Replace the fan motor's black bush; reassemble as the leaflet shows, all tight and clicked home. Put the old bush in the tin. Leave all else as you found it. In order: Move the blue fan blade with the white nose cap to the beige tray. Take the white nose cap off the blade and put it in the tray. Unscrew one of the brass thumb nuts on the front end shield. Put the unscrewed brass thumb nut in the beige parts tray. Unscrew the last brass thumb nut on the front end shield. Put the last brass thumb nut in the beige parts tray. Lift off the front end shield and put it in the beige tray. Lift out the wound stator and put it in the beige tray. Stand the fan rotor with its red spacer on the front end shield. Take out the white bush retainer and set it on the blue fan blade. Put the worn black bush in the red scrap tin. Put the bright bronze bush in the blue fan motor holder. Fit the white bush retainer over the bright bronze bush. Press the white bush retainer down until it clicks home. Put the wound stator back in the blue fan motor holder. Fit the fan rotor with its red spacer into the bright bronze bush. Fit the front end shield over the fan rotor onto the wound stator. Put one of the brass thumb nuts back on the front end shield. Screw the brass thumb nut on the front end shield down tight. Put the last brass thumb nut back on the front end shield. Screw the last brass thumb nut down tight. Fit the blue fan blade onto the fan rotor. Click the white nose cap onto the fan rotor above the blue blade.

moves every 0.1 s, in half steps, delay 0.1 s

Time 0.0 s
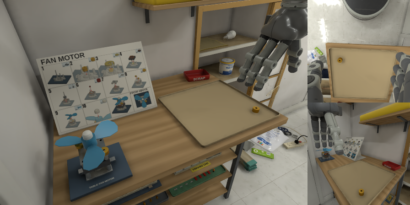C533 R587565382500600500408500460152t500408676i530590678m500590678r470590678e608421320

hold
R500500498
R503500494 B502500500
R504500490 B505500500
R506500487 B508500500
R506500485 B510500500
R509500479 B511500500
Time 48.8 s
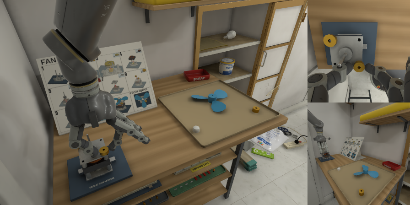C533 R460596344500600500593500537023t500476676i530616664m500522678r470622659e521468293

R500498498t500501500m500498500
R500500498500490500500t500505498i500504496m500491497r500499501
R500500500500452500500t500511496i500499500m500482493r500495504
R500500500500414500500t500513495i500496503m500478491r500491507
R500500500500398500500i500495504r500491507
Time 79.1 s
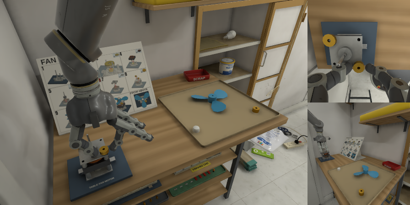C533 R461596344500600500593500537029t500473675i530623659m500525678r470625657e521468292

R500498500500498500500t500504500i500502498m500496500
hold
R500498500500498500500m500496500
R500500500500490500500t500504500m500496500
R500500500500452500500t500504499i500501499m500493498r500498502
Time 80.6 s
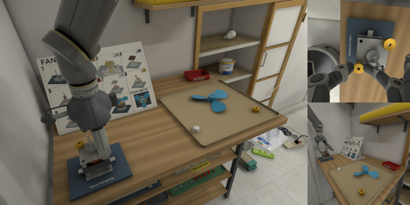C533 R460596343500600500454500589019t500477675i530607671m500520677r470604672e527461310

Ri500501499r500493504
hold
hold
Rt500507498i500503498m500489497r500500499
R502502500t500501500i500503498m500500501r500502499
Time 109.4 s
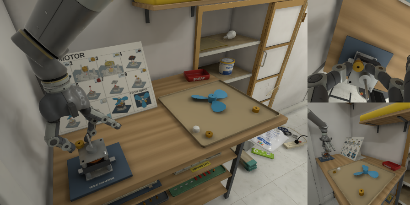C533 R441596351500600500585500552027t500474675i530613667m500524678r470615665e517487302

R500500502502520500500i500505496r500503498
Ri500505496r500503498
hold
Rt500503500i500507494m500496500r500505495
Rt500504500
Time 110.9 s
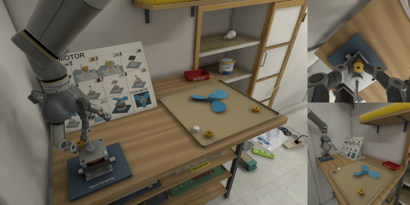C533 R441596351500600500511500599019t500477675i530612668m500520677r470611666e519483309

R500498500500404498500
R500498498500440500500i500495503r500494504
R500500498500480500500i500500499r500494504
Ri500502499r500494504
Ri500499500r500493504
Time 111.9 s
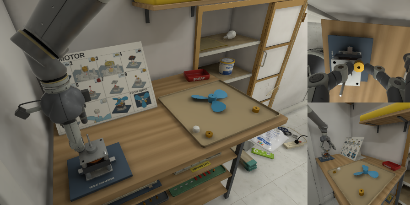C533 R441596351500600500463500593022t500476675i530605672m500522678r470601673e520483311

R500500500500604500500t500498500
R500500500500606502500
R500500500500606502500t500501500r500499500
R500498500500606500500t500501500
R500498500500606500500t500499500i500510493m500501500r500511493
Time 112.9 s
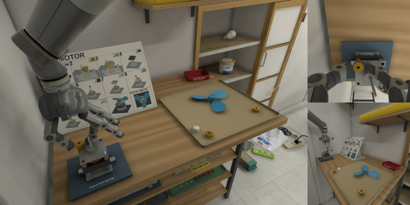C533 R441596351500600500593500536028t500473675i530619662m500524678r470619662e517487303

Rt500503500i500506495m500496500r500504496
R500500500500498500500t500504500m500495500r500502498
hold
R500498500500496500500t500504501i500501499m500499500
R500498500500488500500t500501500m500495499r500503497
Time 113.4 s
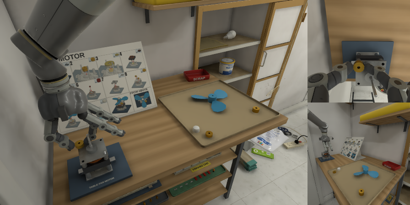C533 R441596351500600500593500537023t500476676i530624658m500522678r470622660e517487303

R502500500500454500500t500506497i500497502m500487495r500499500
R502500500500414500500t500511495i500494505m500479491r500496503
R500498500500396500500t500513495i500491507m500478491r500493505e506488513
R500498500500394500500t500514495i500493506r500494504
R500498498500396500500i500495504r500496503
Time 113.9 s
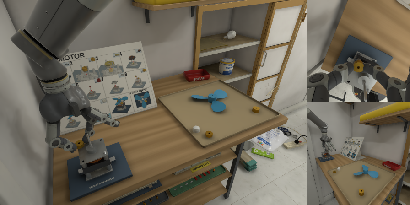C533 R441596351500600500550500587019t500477675i530613667m500520677r470612668e518484306

R500498498500394500500i500497502r500499501
R500498500500394500500
R500498498498402500500
R500498498498440500500i500498501
hold
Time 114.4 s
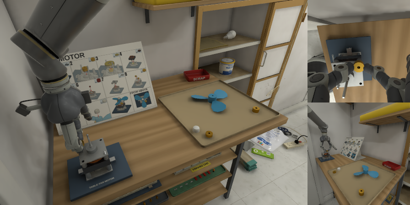C533 R441596351500600500458500591019t500478675i530609670m500520678r470609670e520482312

R500498498500498500500i500497502r500499500
Rt500512496i500496502
Rt500509497i500497502m500484494
R500498498500502500500t500503499i500500499m500494498
R500498498500510500500t500499500i500503498m500501500r500501500
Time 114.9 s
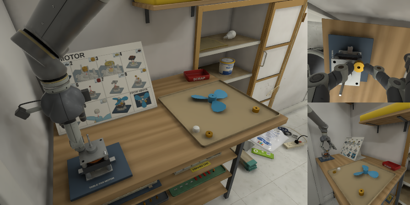C533 R441596351500600500455500589020t500477675i530604672m500520678r470607670e520482312

R500500498500548500500t500498500m500502500r500501500
R500500500500588500500t500497500m500502500
R502500500500604500500t500498500
R502500500500606500500
R500500500500606500500
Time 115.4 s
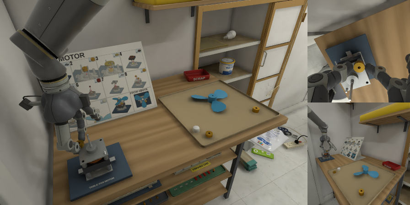C533 R441596351500600500520500598026t500475675i530607670m500524678r470609670e519484308

R500500500500606500500i500502499r500502499
R502500502500606500500i500508495m500501500r500507495e494512473
R500500500502600500500
R500498500502560500500t500499500i500508494r500507495
R500500500500518500500i500505496r500507495
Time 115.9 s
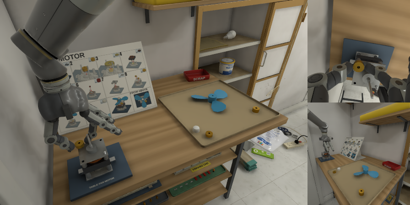C533 R441596351500600500592500539027t500474675i530614666m500525678r470614666e517487302

R502500502500502500500i500505496r500506495
Rr500505495
Rt500503500i500509492m500496500r500508493
R500500500500498500500t500504500m500495500
R500500502500496500500m500495500
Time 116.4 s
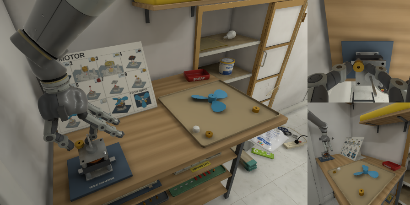C533 R441596351500600500593500537026t500474675i530621661m500523678r470619662e517487302

Rt500501501m500499500
R502500500500490500500t500504499i500502498m500492497r500501499
R502500500500452500500t500509497i500498501m500484494r500497503
R500500500500414500500t500514495i500494505m500478491r500493506
R500500500500398500500t500513495i500493506r500491507
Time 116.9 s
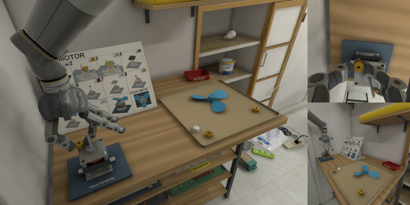C533 R441596351500600500580500560020t500476676i530618663m500520678r470621660e517486304

R500498500500394500500t500514495i500494504m500479492r500491507
R500498500500394500500i500495503r500492506
R500500500498396500500i500496503r500493505
R500498500498394500500i500493504r500496503
R500498500500402500500
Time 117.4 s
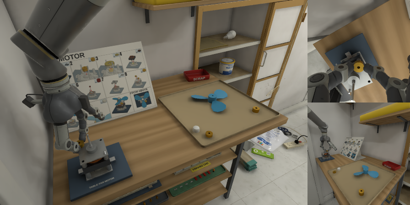C533 R441596351500600500491500600019t500477675i530610669m500520678r470609669e519483310

R500500500500440500500i500497502
R500500500500480500500i500496502
Ri500495502
Ri500497501
Rt500510496i500499500m500484494
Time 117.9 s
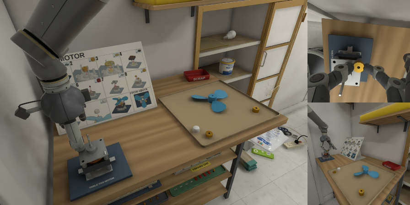C533 R441596351500600500455500589019t500477675i530600674m500520678r470608670e520482312

R500500498500502500500t500503499i500502499m500494498
R500500498500510500500t500499500i500502499m500501500
R500500500500548500500t500498500m500502500
R500500500500586500500t500497500m500502500
R502500500500604500500i500501500
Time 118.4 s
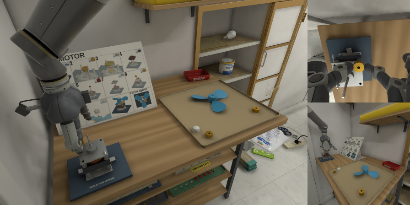C533 R441596351500600500489500599025t500475676i530602673m500523678r470608670e519483310

R502498500500606502500m500501500
R500498500500606502500
R500500500500606500500i500506497m500501500r500505497
R500502500500606500500i500512492m500501500r500508494e492518474
R500500500500598500500i500515489m500501500r500506495
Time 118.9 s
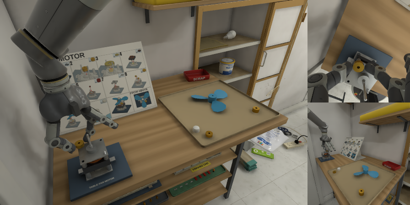C533 R441596351500600500580500560027t500474676i530610669m500524678r470611668e517486304

R500498500500560500500t500499500i500511491m500501500r500505496
R500498500500520500500i500510492r500512490
Rr500514489
Ri500505495
Rt500504500i500507494m500496500
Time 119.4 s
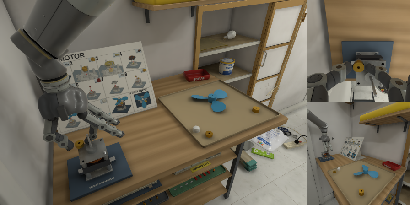C533 R441596351500600500593500537028t500473676i530619662m500525678r470622659e517487302

Rm500495500
R502500502500498500500t500504500m500495500
R502500502500496500500t500504500m500496500
R502500500500488500500t500504498i500500499m500492497r500498501
R502500500500452500500t500510497i500496504m500485494r500495505
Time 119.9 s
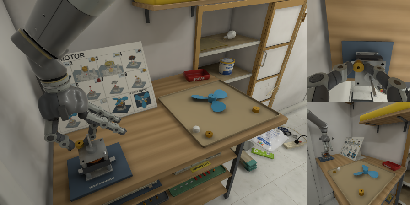C533 R441596351500600500591500541022t500476676i530624658m500521678r470624657e517487303

R502500502500414500500t500514495i500492506m500479491r500493506
R500498500500398500500t500514495i500492506r500492506
R500498500500394500500t500515495i500492506m500480492r500492506
R500498500500394500500i500492506r500492506
R502498500500394500500i500492505r500492505
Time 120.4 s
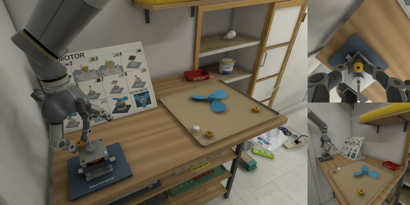C533 R441596351500600500521500598019t500477676i530613666m500519677r470614666e519484308

R502498500500396500500i500492505r500492505
R502498500500404500500i500492505r500492505
R502500500500440500500i500492505r500492505
R502500500498480500500i500492505r500492505
Ri500493504r500493503
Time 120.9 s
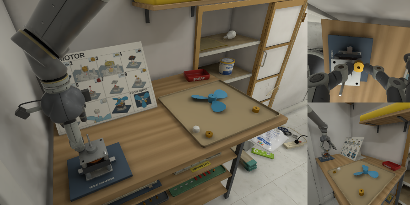C533 R441596351500600500454500589019t500477675i530601673m500520678r470602673e520482312

hold
Rt500510496i500498501m500484494r500499500
R502498500500502500500t500503499i500501499m500494498r500502499
R502498500500510500500t500499500i500503499m500501500r500503499
R502500500500548500500t500498500m500502500
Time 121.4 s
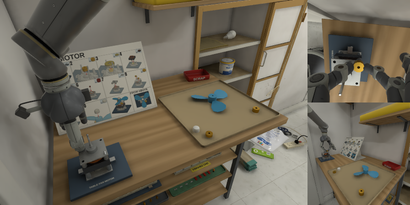C533 R441596351500600500458500591021t500476676i530599675m500521678r470599674e520482312

R502500500500588500500t500497500m500503500
R500500500500604500500
R498500500500606500500i500499500
R498500500500606500500e493514470
R500498500500606500500i500507496m500501500r500507496
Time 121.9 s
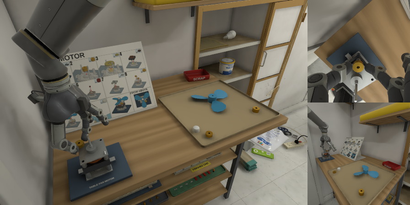C533 R441596351500600500549500587027t500473676i530600675m500524678r470600674e518485306

R500498498500606500500
R500500500500598500500i500514491r500514491
R500500500502560500500i500514490r500514490
R500500500502520500500i500514489r500514490
Ri500511491r500511492
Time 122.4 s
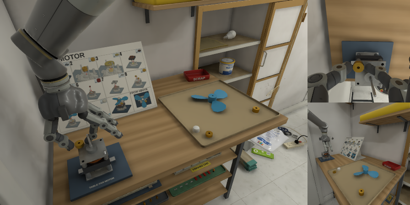C533 R441596351500600500593500537028t500473676i530617664m500524678r470617663e517487302

Ri500507494m500501500r500507494
Rt500504500i500505496m500496500r500504496
Rt500505500m500495500r500502498
R500500498500498500500
R500500500500496500500t500501499m500498499
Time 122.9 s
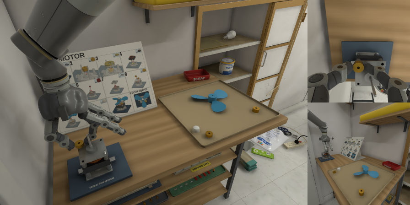C533 R441596351500600500593500537022t500476676i530625657m500521678r470625657e517487302

R500500500500490500500t500506497i500497503m500491496r500496504
R502500500500454500500t500511496i500493506m500483493r500493506
R502498500500414500500t500513495i500491508m500480492r500493506
R500498500500396500500t500513495i500492507m500480492r500492506
R500498500500394500500t500514495i500492506r500492506
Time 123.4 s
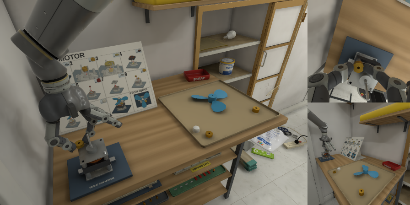C533 R441596351500600501558500581019t500477675i530617663m500520677r470618663e518485305

R502498500498394500500i500492506r500492506
R502498500498394500500i500494504r500492505
R502498500500394500500r500492505
R502498498500402500500i500499500r500492505
R502498498500440500500r500492505
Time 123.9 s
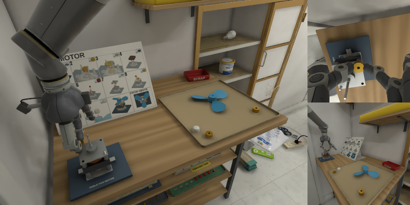C533 R441596351500600500463500593019t500477675i530605672m500520677r470606671e520482312

R502498500r500492504
R502498500500498500500
hold
Rt500509497i500505497m500485495r500499501
R502498500500502500500t500503499i500502499m500495498r500501500
R502498500500510500500t500499500i500501500m500501500
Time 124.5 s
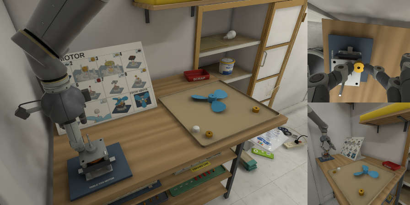C533 R441596351500600500455500589020t500477675i530603674m500520677r470598675e520482312

R502498500500548500500t500498500m500502500
R502500500500588500500t500498500
R500500500500604500500i500499501
R498500500500606500500t500499500i500503498m500501500r500505497
R500500500500606500500i500504498
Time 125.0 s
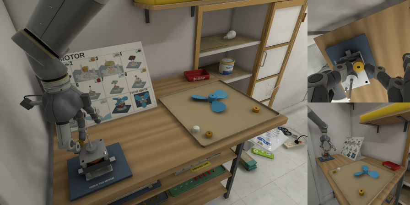C533 R441596351500600500520500598025t500475675i530603673m500523678r470599675e519484308

R500498500500606500500e492514472
R500498500500606500500i500505497r500503498
R500500498500598500500i500506496r500506497
R500500500500560500500i500509494m500501500r500510494
R500500500500520500500i500508494r500514491
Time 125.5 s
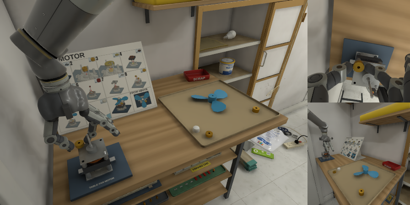C533 R441596351500600500592500540026t500474675i530609670m500523678r470607670e517487302

Rt500499500r500512491
Ri500510492m500501500r500510492
Rt500503500i500513489m500496500r500508493
R502500500t500504500i500512490
R502500500500498500500
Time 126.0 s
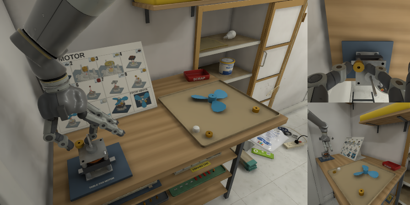C533 R441596351500600500593500537025t500474675i530619662m500523678r470623659e517487302

Rt500499500m500499500
R500500500500490500500t500504498i500501499m500492497r500498502
R500500500500452500500t500510497i500496503m500484494r500493506
R500500500500414502500t500514495i500492507m500479491
R500500500500396502500i500491507m500481492r500493506
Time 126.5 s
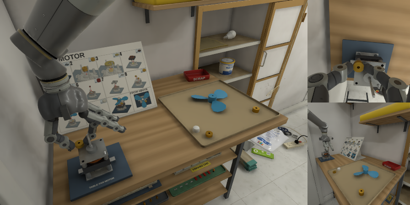C533 R441596351500600500580500560020t500476675i530620661m500520677r470621660e518486304

R500498500500394500500i500493505m500480492r500492506
R500498500500394500500t500513496i500494504r500492506
R500498498500394500500i500493505r500492506
R500498498500394500500i500493505r500492505
R500500498500402500500
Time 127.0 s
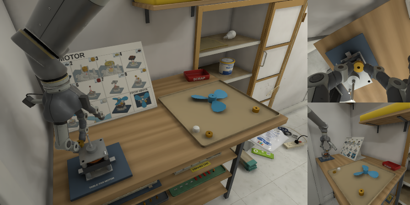C533 R441596351500600500490500600019t500478675i530609669m500520677r470611668e519483310

R500500498500440500500i500500499r500497502
Rr500496502
hold
Ri500504497m500479492r500497501
Rt500509497i500504497m500484495r500499500
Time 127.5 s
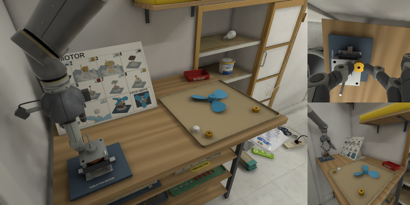C533 R441596351500600500455500589019t500478675i530602674m500520677r470602673e520482312

Rt500503499i500502499m500494498r500501499
R500500500500510500500t500499500i500502499m500501500r500502499
R500500500500548500500t500498500i500502499m500502500
R502500500500586500500t500498500
R502500500500604500500t500498500
R500500500500606500500i500503498r500502499
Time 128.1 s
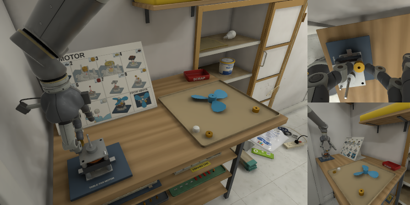C533 R441596351500600500499500600025t500475675i530603673m500523678r470604672e519483309

R500500500500606500500
R500500500500606502500r500502499
R502500500500606500500e494512473
R500498500500598500500i500504498r500502499
R498500500502560500500i500505497m500501500r500502499
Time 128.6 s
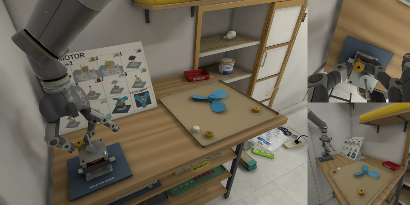C533 R441596351500600500585500553026t500474675i530604673m500523678r470607671e517487303

R500500500500520500500i500506496r500504498
R502500502500502500500i500506496r500505497
Rt500499500i500510493r500508494
Rt500503500i500515487m500496500r500514489
R500500500500498500500t500504500
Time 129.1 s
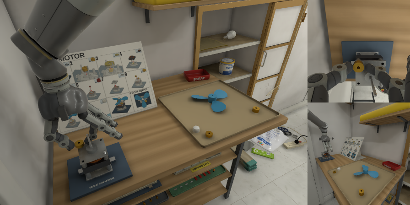C533 R441596351500600500593500536027t500474675i530613666m500524678r470614666e517487302

R502500500500496500500m500496500
Rt500499500m500499500
R502498500500490500500t500505498i500504496m500491497r500501499
R502500502500452500500t500510496i500501500m500484493r500497503
R500500502500414500500t500514495i500496503m500479491r500493506
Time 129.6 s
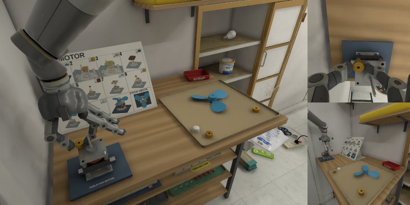C533 R441596351500600500589500545021t500476676i530618663m500520678r470622660e517486303

R500498500500398500500i500494504m500481492r500491507
R500498500500394500500t500514495i500492506r500491507
R500498500500394500500i500492505r500493505
R500498500500394500500i500492505m500481493r500495504
R500498500500394500500i500493505
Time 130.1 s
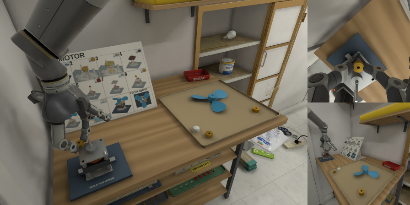C533 R441596351500600500511500599019t500477675i530609669m500519677r470611668e519483309

R502498498498402500500i500492505
R502498498498440500500
Ri500500499m500480492
Ri500501499
Ri500499500
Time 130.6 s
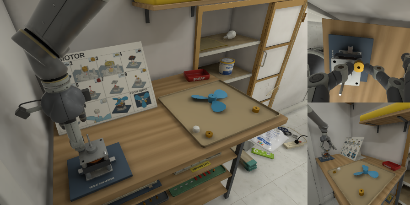C533 R441596351500600500455500589019t500477675i530601674m500520677r470606671e520482312

Rt500509497m500484494r500501499
Rt500503499i500499501m500495498r500501500
R500498500500510500500t500499500i500501500m500501500
R500498500500548500500t500498500m500502500r500502499
R502500500500588500500t500498500m500502500
